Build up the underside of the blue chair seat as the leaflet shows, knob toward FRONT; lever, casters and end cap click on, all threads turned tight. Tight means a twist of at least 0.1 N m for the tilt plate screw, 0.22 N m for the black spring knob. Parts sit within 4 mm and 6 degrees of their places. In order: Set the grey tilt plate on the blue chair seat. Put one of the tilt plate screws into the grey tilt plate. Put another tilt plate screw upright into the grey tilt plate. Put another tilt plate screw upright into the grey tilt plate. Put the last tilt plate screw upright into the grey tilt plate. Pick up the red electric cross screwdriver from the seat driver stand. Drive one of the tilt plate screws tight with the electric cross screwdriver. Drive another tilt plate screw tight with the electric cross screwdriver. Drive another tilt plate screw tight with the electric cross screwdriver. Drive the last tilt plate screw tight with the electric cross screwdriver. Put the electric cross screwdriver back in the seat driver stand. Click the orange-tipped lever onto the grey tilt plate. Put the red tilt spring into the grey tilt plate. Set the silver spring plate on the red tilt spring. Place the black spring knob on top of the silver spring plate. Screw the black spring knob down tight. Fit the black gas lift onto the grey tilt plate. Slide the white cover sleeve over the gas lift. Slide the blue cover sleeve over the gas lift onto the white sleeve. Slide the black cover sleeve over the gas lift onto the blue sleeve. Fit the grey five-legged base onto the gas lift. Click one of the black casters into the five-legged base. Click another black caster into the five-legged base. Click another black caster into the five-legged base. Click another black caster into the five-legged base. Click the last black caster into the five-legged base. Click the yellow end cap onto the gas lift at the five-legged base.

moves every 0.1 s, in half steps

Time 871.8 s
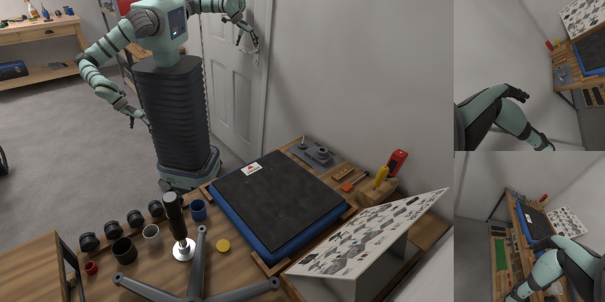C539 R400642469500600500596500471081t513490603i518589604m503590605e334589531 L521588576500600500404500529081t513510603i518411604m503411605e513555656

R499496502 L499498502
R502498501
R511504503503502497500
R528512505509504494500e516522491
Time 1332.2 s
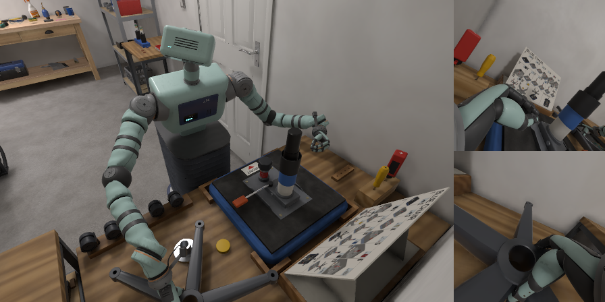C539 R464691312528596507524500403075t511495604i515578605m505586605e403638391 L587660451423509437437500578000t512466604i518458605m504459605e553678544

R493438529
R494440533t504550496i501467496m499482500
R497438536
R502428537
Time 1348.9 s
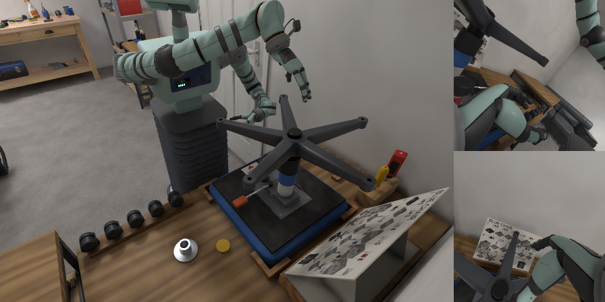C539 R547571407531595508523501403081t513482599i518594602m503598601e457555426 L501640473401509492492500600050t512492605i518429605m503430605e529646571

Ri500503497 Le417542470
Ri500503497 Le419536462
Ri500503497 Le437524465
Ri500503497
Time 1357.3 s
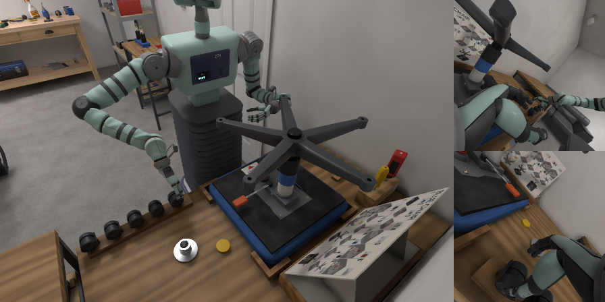C539 R442680411500600500555500417064t513501604i518578605m504578605e364604449 L521640490401509494493500600050t512492605i518429605m503430605e533654581

R503542510
R500536506
R499528504
R501518504
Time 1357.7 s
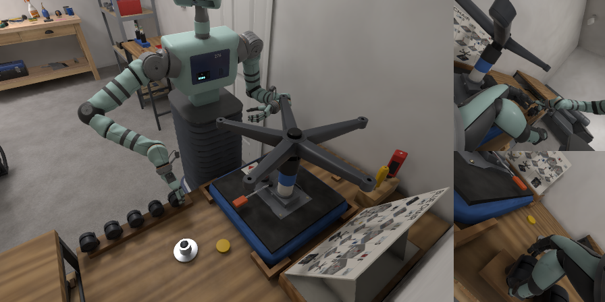C539 R442688412500600500556500417064t513501604i518578605m504578605e366611451 L521640490401509494493500600050t512492605i518429605m503430605e533654581

hold
R501500502
hold
hold
Rt500504500i500496500m500497500
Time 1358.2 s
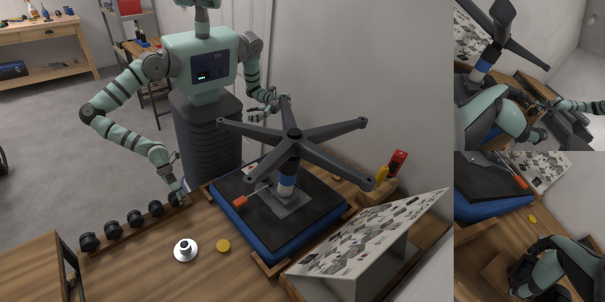C539 R443690413500600500556500417064t513501604i518578605m504578605e366612451 L521640490401509494493500600050t512492605i518429605m503430605e533654581

Rt500506500i500494500m500495500
Rt500506500i500494500m500495500
Rt500506500i500494500m500495500
Rt499505500i500494500m500495500
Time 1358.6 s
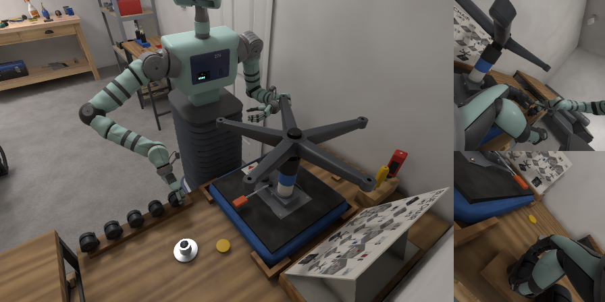C539 R443690413500600500556500417050t513508604i518570605m504572605e366612451 L521640490401509494493500600050t512492605i518429605m503430605e533654581

Rt499505500i500495500m500495500
Rt499500500i500495500m500495500
Ri500500501m500495500
Ri500501500m500495500
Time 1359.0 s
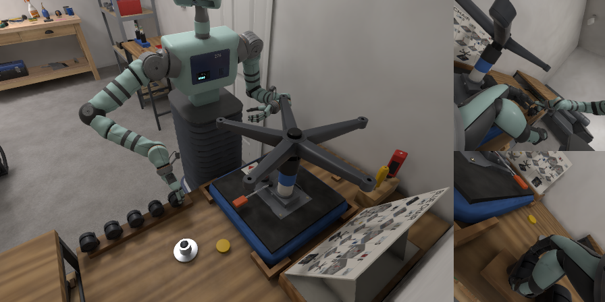C539 R443690413500600500556500417046t512508604i518567606m504567605e366612451 L521640490401509494493500600050t512492605i518429605m503430605e533654581

Rt501506500i500497500m500499500
Rt501514499i500491499m500498499
Rt501522497i500487498m500495499
Rt501522497i500487498m500493499
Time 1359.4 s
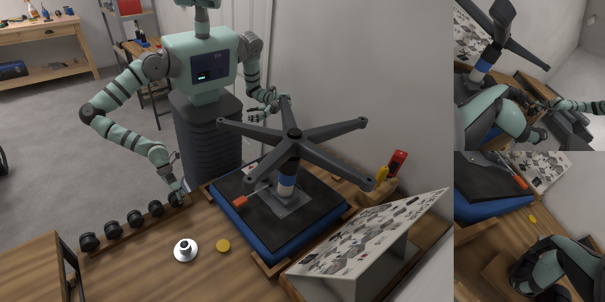C539 R443690413500600500556500417043t513511604i518566605m504567605e366612451 L521640490401509494493500600050t512492605i518429605m503430605e533654581

Rt501522496i499486497m500492498
hold
hold
R500492500498500501500
R500486500
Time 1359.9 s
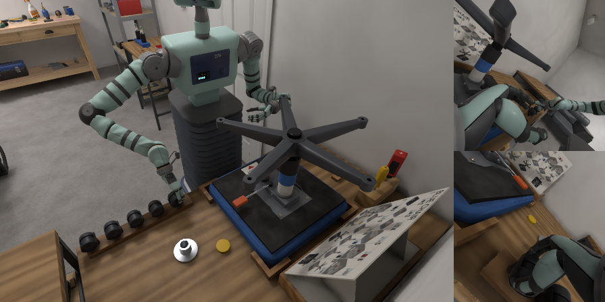C539 R443689413500600500556500417043t513511605i517566605m503566605e366612451 L521640490401509494493500600050t512492605i518429605m503430605e533654581

R501474502
R501464502
R498454499
R492444492500504500500
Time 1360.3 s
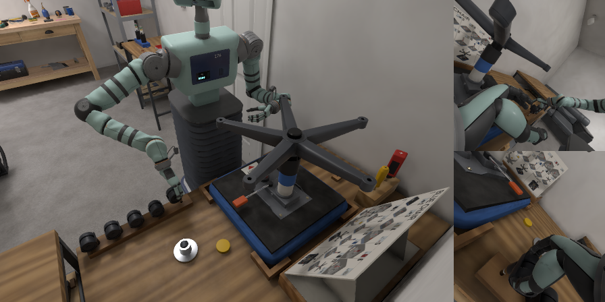C539 R442683412500600500556500417043t512511605i517566605m503566605e365607450 L521640490401509494493500600050t512492605i518429605m503430605e533654581

R482430480498516501500
R471422469499526502500e491436488
R462418460499530502500
R459418455499530502500
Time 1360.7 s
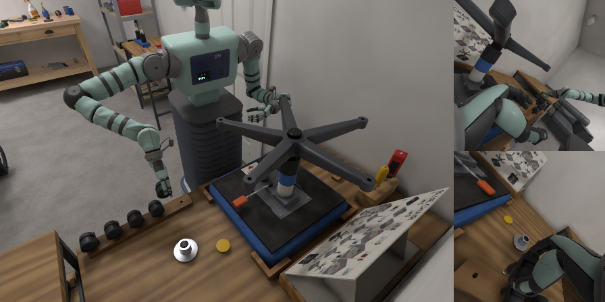C539 R435664404499600499538499407043t512511605i517566605m503566605e362593448 L521640490401509494493500600050t512492605i518429605m503430605e533654581

R455420454497530503500
R448424454497530503500
R446426452496530501500
R445428451494530502500
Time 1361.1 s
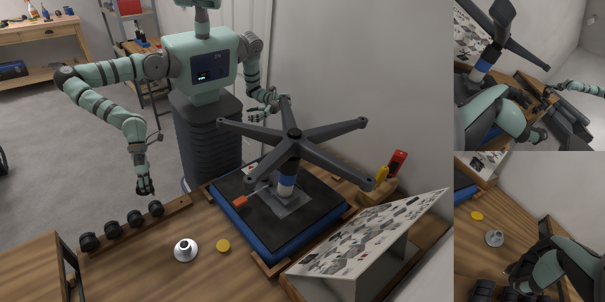C539 R423648393497600497516497401043t512511605i517566605m503566605e361576449 L521640490401509494493500600050t512492605i518429605m503430605e533654581

R443430449495528503500
R441430452497526503500
R439430452494526502500
R439432452494524502500
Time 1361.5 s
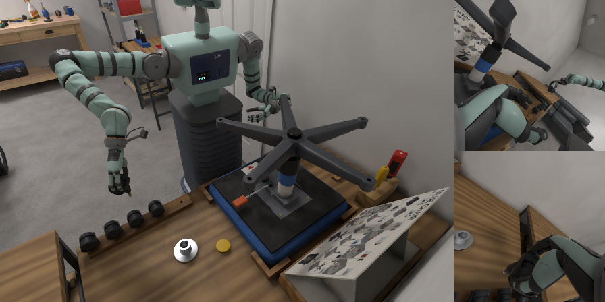C539 R410633381495600494495494400043t512511605i517566605m503566605e362563452 L521640490401509494493500600050t512492605i518429605m503430605e533654581

R441430452495522503500
R441428452495522503500
R442428454494520502500
R442428455494518502500
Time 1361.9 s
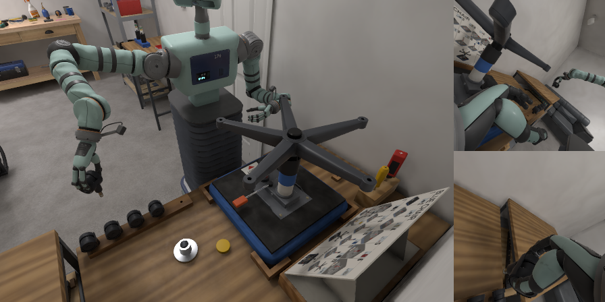C539 R397618369493599492479491403043t512511605i517566605m503566605e362557454 L521640490401509494493500600050t512492605i518429605m503430605e533654581

R445424457492518502500
R445422459492518502500
R445422459494514500500
R448422460494512500500
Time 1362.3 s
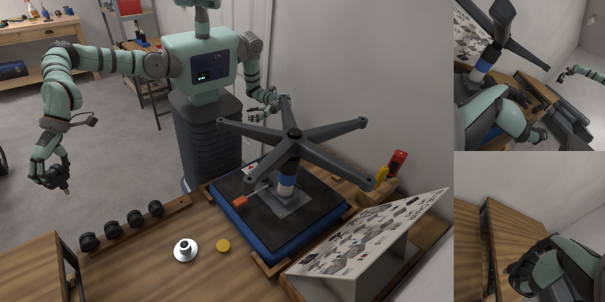C539 R384602359493599489468487406043t512511605i517566605m503566605e363557454 L521640490401509494493500600050t512492605i518429605m503430605e533654581

R448420460492514502500
R448418460492512502500
R448418462494510500500
R449420466494510500500
